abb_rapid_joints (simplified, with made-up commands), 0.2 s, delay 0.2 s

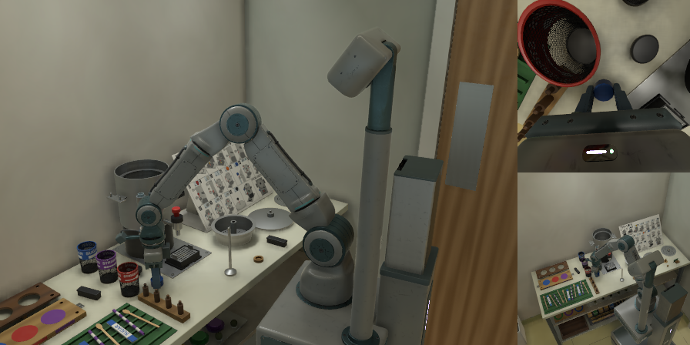R joints -1 34 20 108 -18 40 -3, 526 142 16, 0 0 -100, 57 -82 0, 36. Torso joints 420. Base. Camera -273 1097 842, 41 -83 -38, -90 -44 -1
MoveAbsJ [-1.1,34.5,20.3,108.3,-17.6,40.3,-3.2], v10, fine, tool0;
g_MoveTo 36.1;
Set_torso [419.7];
Set_base [0.0,0.0,0.0];

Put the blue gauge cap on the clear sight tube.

MoveAbsJ [2.8,27.7,24.6,106.3,-14.8,49.1,-12.1], v300, fine, tool0;
g_MoveTo 30.0;
